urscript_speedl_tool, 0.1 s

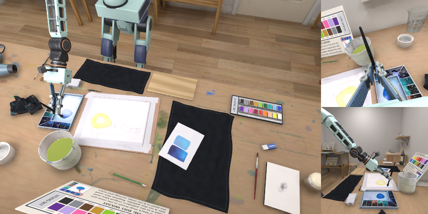R -472 801 514, -12 62 -78, -99 1 16, 8. Base. Camera 936, -1 84 55, 100 2 0

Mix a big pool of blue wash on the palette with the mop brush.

speedl(in_tool([0.215, -0.061, 0.021, 0.00, 0.00, 0.00]), a=5)
rq_move(255)
set_base([0.000, 0.000, 0.00])
